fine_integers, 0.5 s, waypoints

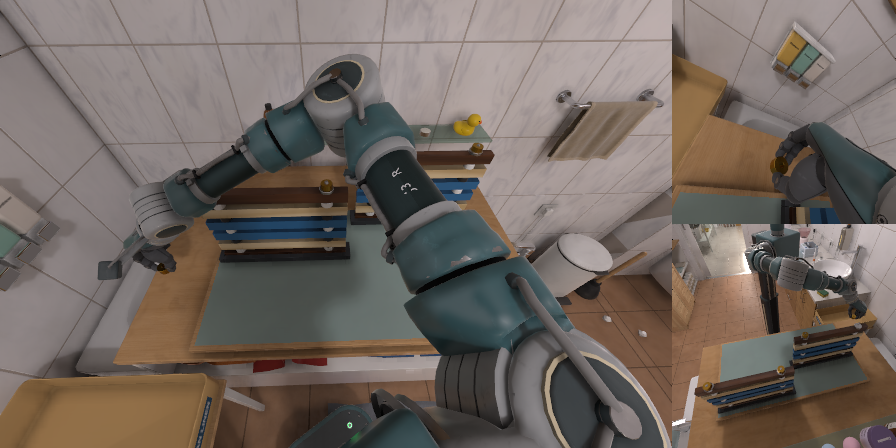R 564 121 1037, 1 0 -100, 76 65 0, 17, tips 15 32 123, 24 65 125, 6 63 124, -10 41 57, -22 41 51. Base. Head -32 50. Camera 121 -42 1520, 55 -34 -76, -53 -85 0
56422,12141,103667,13202,28447,47,1681,1512,3217,12317,2421,6511,12494,620,6284,12424,-981,4133,5660,-2152,4100,5118,0,0,0,-5587,8655

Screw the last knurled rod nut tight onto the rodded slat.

60899,7525,113997,11032,29318,99,226,1715,4860,11770,2218,5477,12209,580,5525,12132,-996,4216,5621,-2136,4163,5046,-5,-2,1,-5584,8655
